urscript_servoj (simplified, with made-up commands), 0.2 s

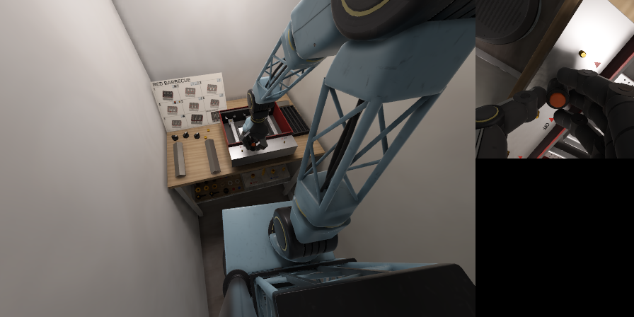R joints -2 11 5 135 -2 34 -29, 491 48 146, 1 -1 -100, 79 61 0, 24, tips 0 -21 175, 30 11 175, 0 26 179, -30 10 175. Torso joints 497. Base. Camera 9 194 795, 53 -7 -84, -13 -99 0
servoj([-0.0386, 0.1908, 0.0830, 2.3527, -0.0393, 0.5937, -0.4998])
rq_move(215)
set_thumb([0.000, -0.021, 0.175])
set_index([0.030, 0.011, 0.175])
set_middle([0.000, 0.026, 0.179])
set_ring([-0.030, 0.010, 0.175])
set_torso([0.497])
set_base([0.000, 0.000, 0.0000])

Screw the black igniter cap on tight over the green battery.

servoj([-0.1017, 0.1899, 0.0197, 2.3536, -0.0072, 0.5921, -0.1154])
rq_move(240)
set_thumb([0.000, -0.005, 0.169])
set_middle([0.000, 0.010, 0.174])
set_ring([-0.030, 0.010, 0.174])
set_base([0.000, 0.000, -0.0002])
